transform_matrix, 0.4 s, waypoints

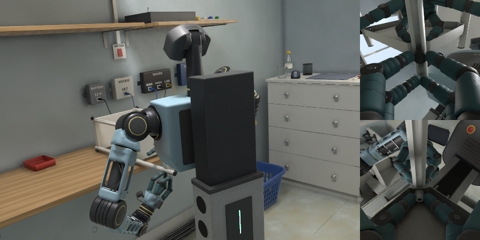R 281 35 836, -52 51 -68, 18 -71 -68, 112, tips 19 -92 115, 19 92 115, -19 12 132, -19 -13 132. L 236 58 801, 11 -71 70, -29 65 70, 11, tips 19 14 130, 19 -14 131, -19 -5 128, -19 6 127. Base. Camera -944 601 1346, 86 -46 -23, -48 -87 -8
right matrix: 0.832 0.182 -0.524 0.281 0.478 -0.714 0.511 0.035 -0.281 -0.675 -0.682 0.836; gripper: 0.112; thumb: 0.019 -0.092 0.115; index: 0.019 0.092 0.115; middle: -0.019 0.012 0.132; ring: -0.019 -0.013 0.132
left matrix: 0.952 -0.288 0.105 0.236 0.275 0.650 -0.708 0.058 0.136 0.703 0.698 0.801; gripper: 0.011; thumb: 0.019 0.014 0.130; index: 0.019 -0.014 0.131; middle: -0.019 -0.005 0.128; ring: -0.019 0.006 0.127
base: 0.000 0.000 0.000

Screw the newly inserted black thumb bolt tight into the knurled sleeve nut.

right matrix: 0.832 0.182 -0.523 0.283 0.477 -0.715 0.511 0.035 -0.281 -0.675 -0.682 0.836; index: 0.019 0.092 0.116; middle: -0.019 0.000 0.128; ring: -0.019 -0.001 0.128
left matrix: 0.929 -0.352 0.110 0.236 0.320 0.620 -0.717 0.057 0.184 0.701 0.689 0.799; gripper: 0.000; thumb: 0.019 0.003 0.126; index: 0.018 0.003 0.124; middle: -0.019 0.003 0.124; ring: -0.019 -0.002 0.124
